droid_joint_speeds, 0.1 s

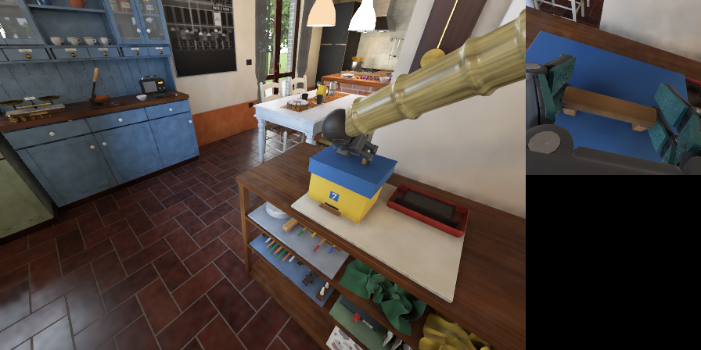R joints 143 10 39 106 79 60 115, 838 -59 226, 73 -34 -59, -42 -91 1, 89. Torso joints 535. Base. Camera 134 31 543, 78 29 -55, 35 -94 0

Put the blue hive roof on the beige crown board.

[-0.02, -0.01, -0.01, 0.02, -0.03, 0.00, 0.05, 0.34, 0.000, 0.000, 0.000, 0.00]
